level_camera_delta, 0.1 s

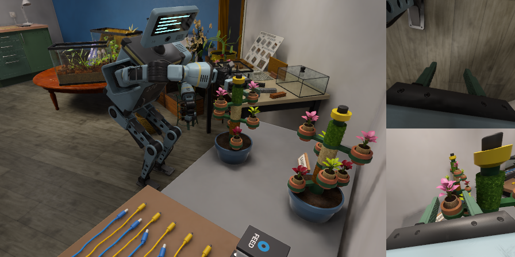R 241 370 933, 50 7 -86, -86 -1 -51, 55. L -38 1000 1748, 0 100 0, 53 0 85, 64. Base. Camera 1373, -1 50 86, 100 2 0

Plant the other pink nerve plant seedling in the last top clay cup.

R500500500 L500500500 B500500500
